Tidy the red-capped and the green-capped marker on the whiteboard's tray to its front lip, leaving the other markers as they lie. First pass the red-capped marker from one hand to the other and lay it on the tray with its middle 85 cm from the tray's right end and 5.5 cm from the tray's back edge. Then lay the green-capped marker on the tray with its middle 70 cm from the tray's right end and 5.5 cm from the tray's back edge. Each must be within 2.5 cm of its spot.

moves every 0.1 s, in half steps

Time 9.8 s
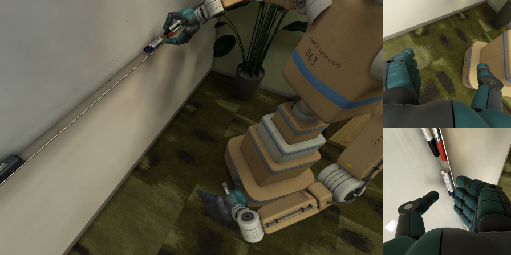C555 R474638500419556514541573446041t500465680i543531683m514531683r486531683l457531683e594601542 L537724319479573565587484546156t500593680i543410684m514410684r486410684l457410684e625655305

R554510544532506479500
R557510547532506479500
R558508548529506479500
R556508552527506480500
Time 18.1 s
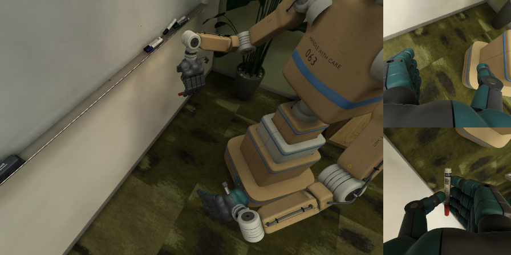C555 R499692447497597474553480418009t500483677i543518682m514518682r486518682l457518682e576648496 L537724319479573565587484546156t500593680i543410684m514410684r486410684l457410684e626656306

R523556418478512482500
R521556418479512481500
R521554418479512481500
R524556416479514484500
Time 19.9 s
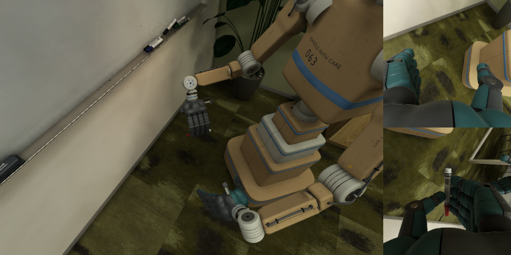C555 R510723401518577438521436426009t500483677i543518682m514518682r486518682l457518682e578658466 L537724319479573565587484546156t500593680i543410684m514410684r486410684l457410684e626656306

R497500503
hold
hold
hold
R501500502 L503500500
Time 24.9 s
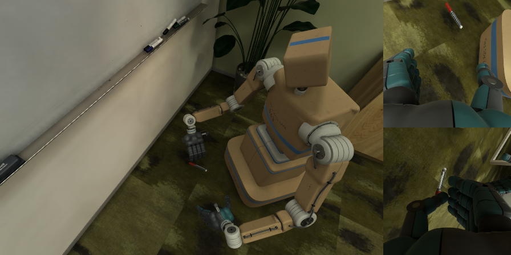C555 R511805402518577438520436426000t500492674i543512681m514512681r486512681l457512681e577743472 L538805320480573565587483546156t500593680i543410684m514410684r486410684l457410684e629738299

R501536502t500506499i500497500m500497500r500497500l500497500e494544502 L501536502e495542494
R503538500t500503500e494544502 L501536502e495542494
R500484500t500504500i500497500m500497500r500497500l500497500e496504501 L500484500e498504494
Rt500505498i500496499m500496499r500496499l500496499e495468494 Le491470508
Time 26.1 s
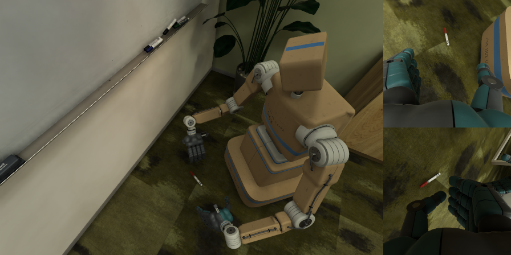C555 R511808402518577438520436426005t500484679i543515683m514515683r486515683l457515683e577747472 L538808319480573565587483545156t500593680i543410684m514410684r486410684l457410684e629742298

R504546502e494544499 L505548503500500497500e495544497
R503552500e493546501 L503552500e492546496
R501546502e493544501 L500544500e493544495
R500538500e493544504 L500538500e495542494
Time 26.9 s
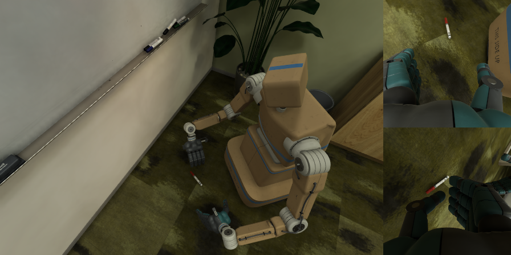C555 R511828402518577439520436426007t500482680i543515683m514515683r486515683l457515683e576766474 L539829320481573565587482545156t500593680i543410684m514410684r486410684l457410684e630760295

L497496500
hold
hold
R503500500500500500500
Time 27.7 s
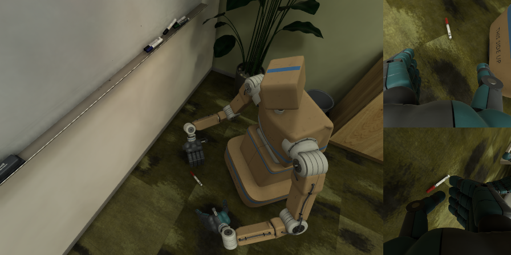C555 R511828402517578439518437424007t500482680i543515683m514515683r486515683l457515683e577768474 L538828320480573565587483545156t500593680i543410684m514410684r486410684l457410684e630761295

R500514490515520496500t500498500i500502500m500502500r500502500l500502500
R498518488519526495500t500496500i500504500m500504500r500504500l500504500
R498520488522528495500t500498500i500502500m500502500r500502500l500502500
R499520486522528495500t500495500i500504500m500504500r500504500l500504500
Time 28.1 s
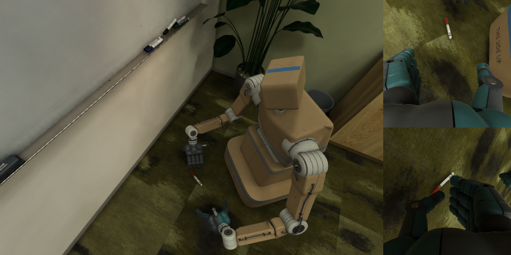C555 R510832399510584447501447415012t500480680i543518683m514518683r486518683l457518683e580770468 L538828320480573565587483545156t500593680i543410684m514410684r486410684l457410684e630762295

R499520486520528496500t500498500i500501500m500501500r500501500l500501500
R500520487520528496500t500495500i500504500m500504500r500504500l500504500
R500522487522528495500t500498500i500501500m500501500r500501500l500501500
R499522486522528495500t500496500i500504500m500504500r500504500l500504500
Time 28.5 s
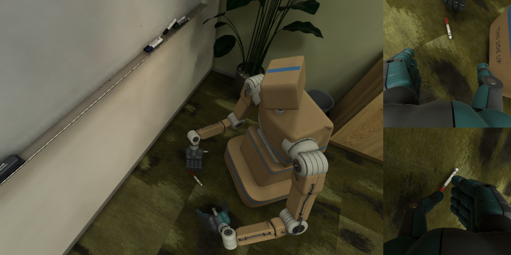C555 R509837397504590457482458411018t500477680i543520684m514520684r486520684l457520684e583771458 L538828320480573565587483545156t500593680i543410684m514410684r486410684l457410684e630762295

R497520487522528495500t500498500i500501500m500501500r500501500l500501500
R497520487522528495500t500496500i500504500m500504500r500504500l500504500
R497520484520528496500t500498500i500501500m500501500r500501500l500501500
R499520486519528495500t500496500i500504500m500504500r500504500l500504500
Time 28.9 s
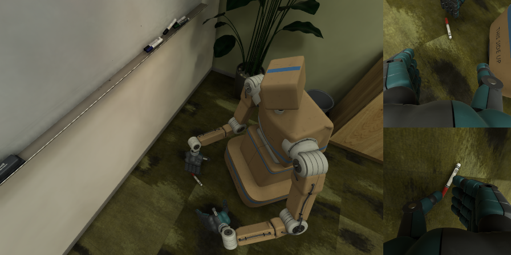C555 R509842394501596471461474412024t500474680i543523684m514523684r486523684l457523684e584771447 L538828320480573565587483545156t500593680i543410684m514410684r486410684l457410684e630762295

R496520485519528495500t500498500i500501500m500501500r500501500l500501500
R497520487522528495500t500496500i500504500m500504500r500504500l500504500
R497520487522528495500t500498500i500501500m500501500r500501500l500501500
R497520487522528495500t500496500i500504500m500504500r500504500l500504500
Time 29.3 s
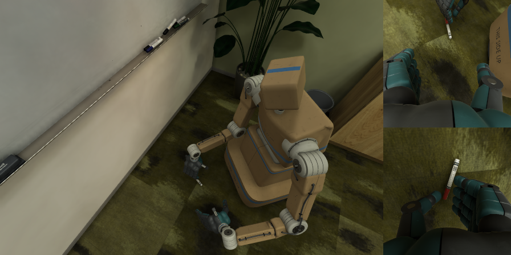C555 R508848391502599487440491421030t500471680i543527684m514527684r486527684l457527684e580770438 L538828320480573565587483545156t500593680i543410684m514410684r486410684l457410684e630762295

R495520488520528496500t500499500i500501500m500501500r500501500l500501500
R496518485520528496500t500496500i500503500m500503500r500503500l500503500
R495516488517526496500t500497500
R498512491513518497500i500502500m500502500r500502500l500502500
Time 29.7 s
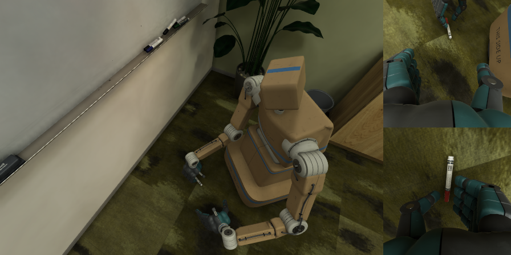C555 R507853388504600500426503433035t500468681i543529684m514529684r486529684l457529684e573767430 L538828320480573565587483545156t500593680i543410684m514410684r486410684l457410684e630762295

R499506496509512498500
R500500497504506499500
R500498500
hold
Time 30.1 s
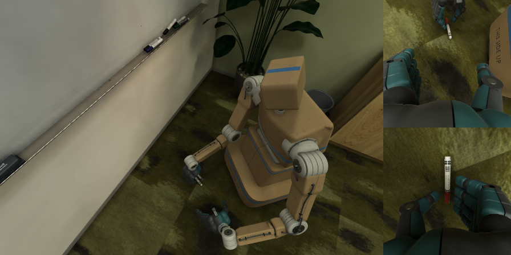C555 R507854387506600505421508439038t500467681i543530684m514530684r486530684l457530684e570766428 L538828320480573565587483545156t500593680i543410684m514410684r486410684l457410684e630762295

hold
R500504500497500503500t500502500i500498500m500498500r500498500l500498500
R502512499497500505500t500504499i500498499m500498499r500498499l500498499
R506520498495498507500t500503500i500497500m500497500r500497500l500497500
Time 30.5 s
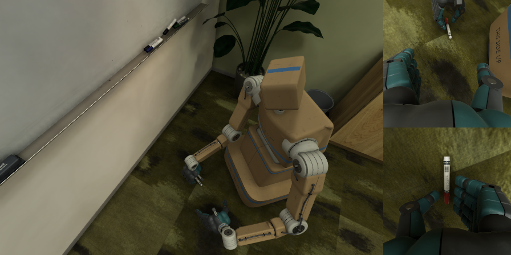C555 R506856387505600504421506439036t500468681i543529684m514529684r486529684l457529684e571766428 L538828320480573565587483545156t500593680i543410684m514410684r486410684l457410684e630762295

R505524496494498508500t500504499i500498500m500498500r500498500l500498500
R503522497494498508500t500510497i500496499m500496499r500496499l500496499
R502514499495500507500t500504500i500496500m500496500r500496500l500496500
R501506502t500504501i500495500m500495500r500495500l500495500
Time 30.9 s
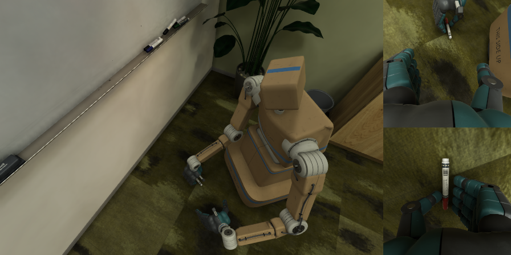C555 R507861386500600500421500438026t500474679i543525683m514525683r486525683l457525683e574767429 L538828320480573565587483545156t500593680i543410684m514410684r486410684l457410684e630762295

R501502502498500501500t500502501
Rt500501500i500499500m500499500r500499500l500499500
Rt500507498i500497499m500497499r500497499l500497499
Rt500512496i500495499m500495499r500495499l500495499
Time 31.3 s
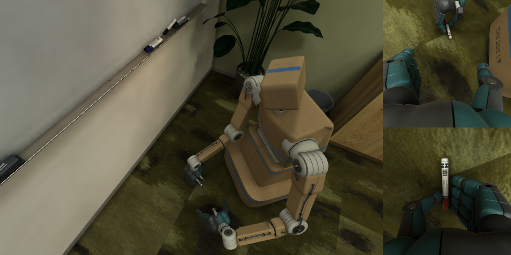C555 R507861386499600499421498438021t500475680i543522683m514522683r486522683l457522683e574767429 L538829320480573565587483545156t500593680i543410684m514410684r486410684l457410684e630762295

Rt500512496i500495499m500495499r500495499l500495499
Rt500515494i500493498m500493498r500493498l500493498
Rt500515494i500492498m500492498r500492498l500492498
hold
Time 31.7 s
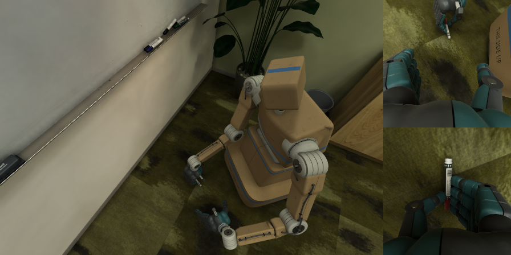C555 R507861386499600499421498438009t500484677i543519682m514519682r486519682l457519682e574767429 L538829320480573566587483545156t500593680i543410684m514410684r486410684l457410684e630762295

Rt500514495i500492498m500492498r500492498l500492498
Ri500492497m500492497r500492497l500492497
R504498502t500514494i500491497m500491497r500491497l500491497
R502490499
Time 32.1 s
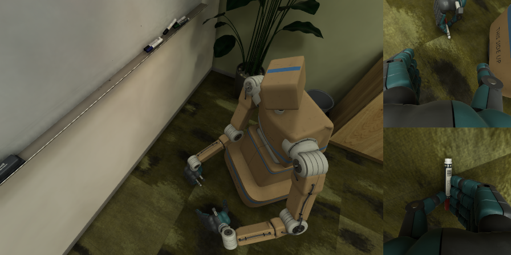C555 R507861386499600499421498438008t500484677i543518683m514518683r486518683l457518683e574767429 L538829320480573565587483545156t500593680i543410684m514410684r486410684l457410684e630762295

R501484494
R495480491
R496484493
R499488496t500513495i500492498m500492498r500492498l500492498
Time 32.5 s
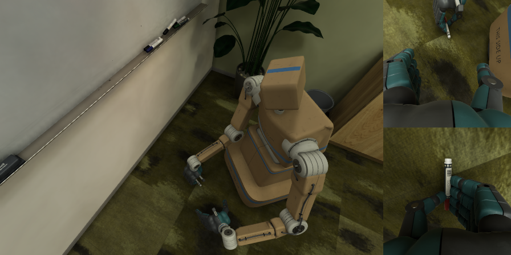C555 R506859385499600500421499438008t500484677i543518683m514518683r486518683l457518683e574767429 L538828320480573565587483545156t500593680i543410684m514410684r486410684l457410684e630762295

hold
hold
hold
Rt500512495i500493497m500493497r500493497l500493497
hold
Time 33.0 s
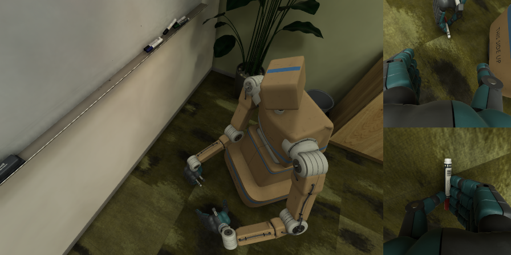C555 R506858385499600500421499438008t500484678i543517683m514517683r486517683l457517683e574767428 L538828320480573565587483545156t500593680i543410684m514410684r486410684l457410684e630762295

Rt500511496
Ri500494498m500494498r500494498l500494498
R499498498
Rt500511496
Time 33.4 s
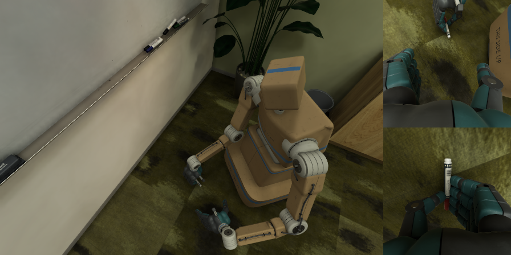C555 R506858384499600500421499438008t500483678i543517683m514517683r486517683l457517683e574767428 L538828320480573565587483545156t500593680i543410684m514410684r486410684l457410684e630762295

R500496500
hold
R500496497498496501500
R499498493498490501500
R497498484498484501500
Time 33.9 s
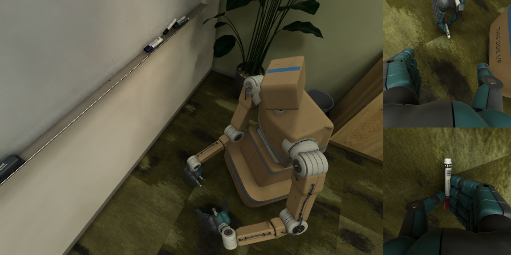C555 R506858384499600499423498437008t500483678i543517683m514517683r486517683l457517683e574767428 L538828320480573565587483545156t500593680i543410684m514410684r486410684l457410684e630762295

R492496475497474500500
R490496469496468501500
R487496469496466501500
R489496468496464501500
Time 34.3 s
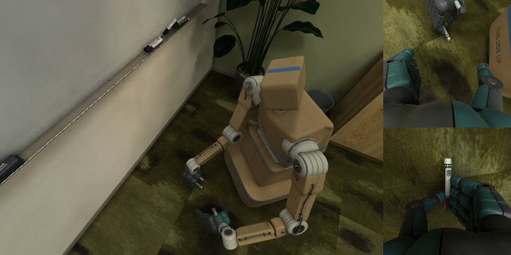C555 R504858378498600497437497423008t500483678i543517683m514517683r486517683l457517683e570765425 L538828320480573565587483545156t500593680i543410684m514410684r486410684l457410684e630762295

R486494467496464501500
R489496468496464501500
R487496469494464502500
R490496469496466501500
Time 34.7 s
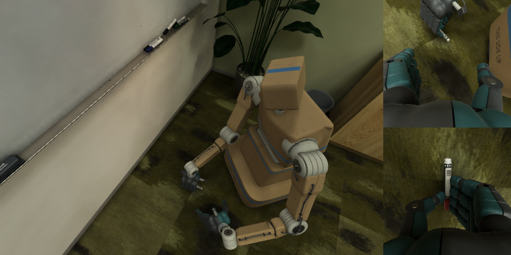C555 R501858370498600494463494407008t500483678i543517683m514517683r486517683l457517683e565762421 L538828320480573565587483545156t500593680i543410684m514410684r486410684l457410684e630762295

R489496468496466501500t500510497
R489494468496466501500
R490496472496468501500
R492500475496476501500
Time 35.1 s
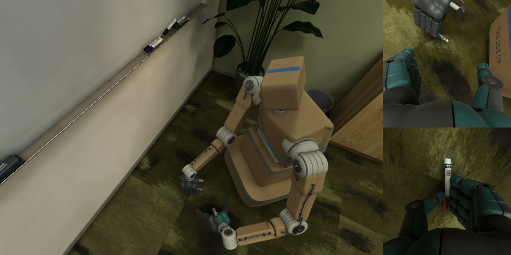C555 R499858363499600492488492401009t500483679i543517683m514517683r486517683l457517683e559758417 L538828320480573565587483545156t500593680i543410684m514410684r486410684l457410684e630762295

R496504483497486500500
R501506492500492500500
R500504497t500510496i500495498m500495498r500495498l500495498
R502500499
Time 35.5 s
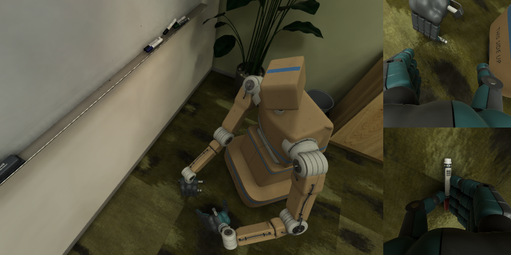C555 R498860361499600492496492400009t500483679i543517683m514517683r486517683l457517683e554755414 L538828320480573565587483545156t500593680i543410684m514410684r486410684l457410684e630762295

Rt500509497
hold
hold
hold
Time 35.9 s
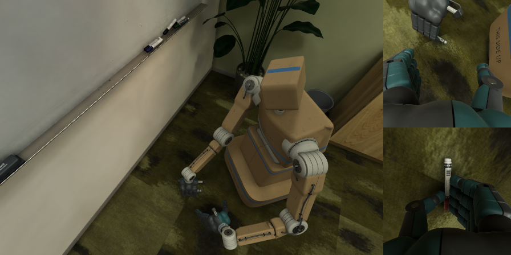C555 R498861360499600492496492400009t500482679i543517683m514517683r486517683l457517683e554755414 L538829320480573565587483545156t500593680i543410684m514410684r486410684l457410684e630762295

hold
R504496502
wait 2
R504494502
hold
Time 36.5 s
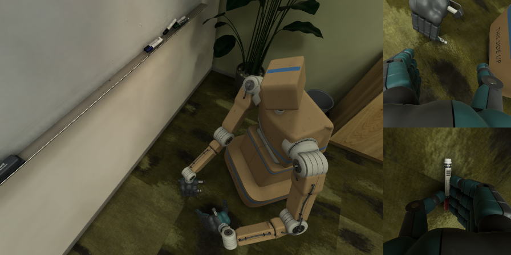C555 R499861360499600492496492400009t500482679i543517683m514517683r486517683l457517683e555755415 L538829320480573565587483545156t500593680i543410684m514410684r486410684l457410684e630762295

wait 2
Rt500507497i500497499m500497499r500497499l500497499
Rt500502499i500499500m500499500r500499500l500499500
Rt500499500i500501500m500501500r500501500l500501500
Rt500499500i500501500m500501500r500501500l500501500
Rt500498500i500502500m500502500r500502500l500502500
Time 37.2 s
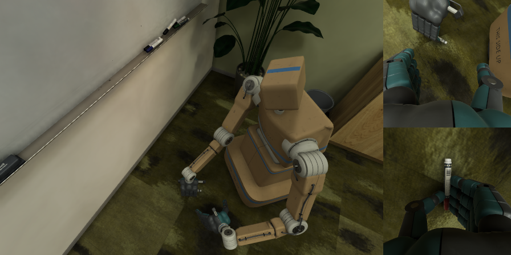C555 R499860360499600492496492400011t500481679i543518683m514518683r486518683l457518683e555755415 L538828320480573565587483545156t500593680i543410684m514410684r486410684l457410684e630762295

Ri500502500m500502500r500502500l500502500
hold
Rt500499500
Rt500498500i500502500m500502500r500502500l500502500
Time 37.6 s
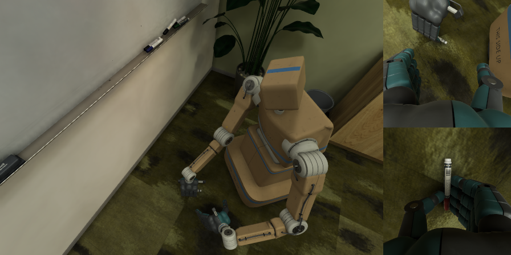C555 R499861360499600492496492400014t500480679i543520683m514520683r486520683l457520683e555755415 L538829320480573565587483545156t500593680i543410684m514410684r486410684l457410684e630762295

Rt500495500i500504500m500504500r500504500l500504500
Rt500494501i500504500m500504500r500504500l500504500
Ri500503500m500503500r500503500l500503500
Rt500495501
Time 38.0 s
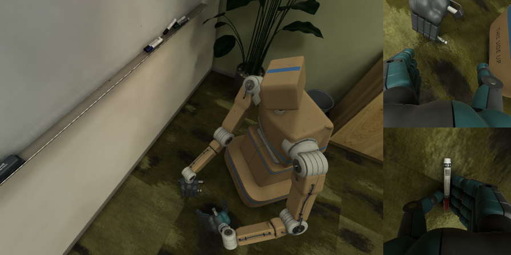C555 R498860360499600492496492400023t500475680i543524683m514524683r486524683l457524683e555755415 L538828320480573565587483545156t500593680i543410684m514410684r486410684l457410684e630762295

Ri500501500m500501500r500501500l500501500
Rt500493501i500503500m500503500r500503500l500503500
R503492503t500492501i500503500m500503500r500503500l500503500
R501486504497500500500
R501474507492500499500i500503500m500503500r500503500l500503500
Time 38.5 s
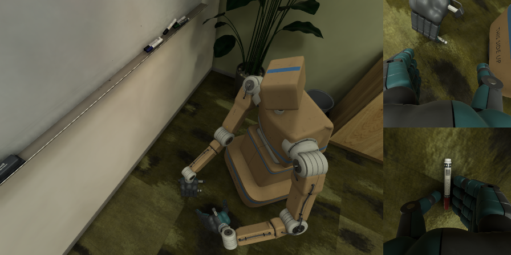C555 R498859361499600491496491400032t500469681i543526683m514526683r486526683l457526683e556756415 L538829320480573566587483545156t500593680i543410684m514410684r486410684l457410684e630762295

R500464513487500500500t500498500i500503500m500503500r500503500l500503500
R499452524484496500500 L498496501
R497442537479494499500 L495500504497502500500
R493434555473490496500 L484510516492504499500
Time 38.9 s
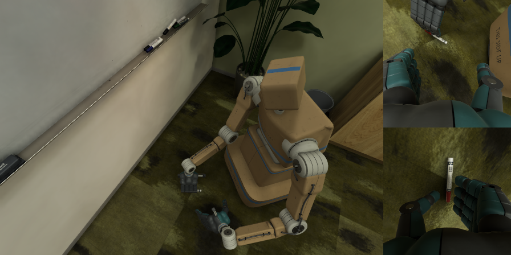C555 R498850366499598480498480402036t500467681i543529683m514529683r486529683l457529683e565764425 L538829320481573565588483545156t500593680i543410684m514410684r486410684l457410684e629762295

R494430568471486496500 L471522531486508499500
R490426573468484496500 L454534548479514499500
R490424576468484496500 L443544557472518500500
R491422577469484494500 L439546564467520498500
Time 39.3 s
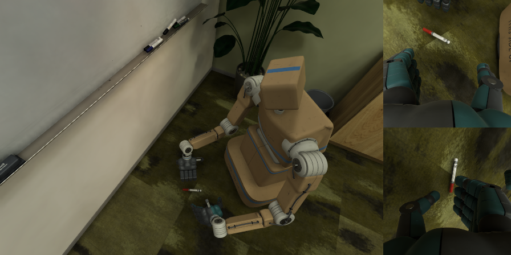C555 R497837379504592461506461408037t500467681i543529683m514529683r486529683l457529683e568768446 L531835327486580558591487540156t500593680i543410684m514410684r486410684l457410684e617767308

R491422577469482494500i500501500m500501500r500501500l500501500 L438548567466520497500
R490422576466482494500 L437546568466520497500
R490426573468484496500 L440544565467520498500
R491436564473488496500 L444540564467518501500
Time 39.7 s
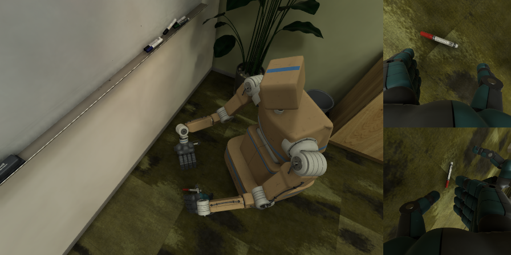C555 R495821395512581443516441421037t500467681i543530683m514530683r486530683l457530683e563765470 L518847341496592539596493528156t500593680i543410684m514410684r486410684l457410684e598768327

R493450548481490495500 L452536558470516501500
R495468528487494497500 L466526544477512501500
R497484513 L479514528484508500500
L492504512491504502500
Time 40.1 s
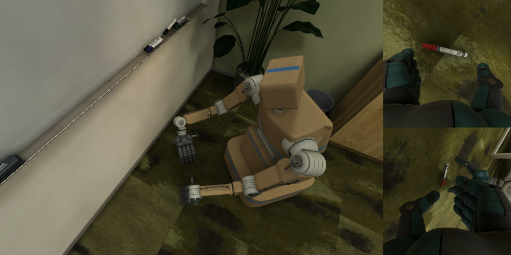C555 R494813403517573434520432429038t500467681i543530683m514530683r486530683l457530683e560762479 L509854352500598522598496517156t500593680i543410684m514410684r486410684l457410684e587764339

R500496500499500498500
hold
hold
hold
hold
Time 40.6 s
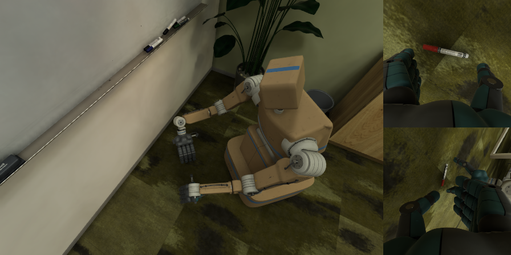C555 R494813404518573434519431430038t500467681i543530683m514530683r486530683l457530683e560761479 L508855353500598519599497516156t500593680i543410684m514410684r486410684l457410684e587764340

hold
R500496497 L500496497
hold
hold
hold
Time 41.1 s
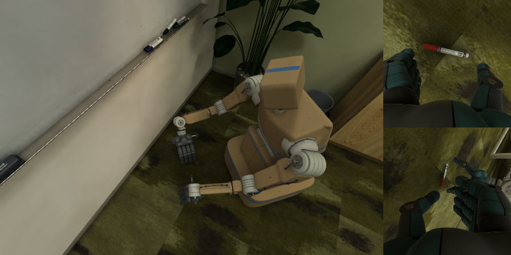C555 R494812403518573434519431430038t500467681i543530683m514530683r486530683l457530683e560761479 L508855353499598519599497516156t500593680i543410684m514410684r486410684l457410684e587764340

L499504506494500499500i500501500m500501500r500501500l500501500
L499512511487500500500i500499500m500499500r500499500l500499500
L497520518479500499500t500497501i500501500m500501500r500501500l500501500
R500496500 L498526523473500499500t500498500i500502500m500502500r500502500l500502500
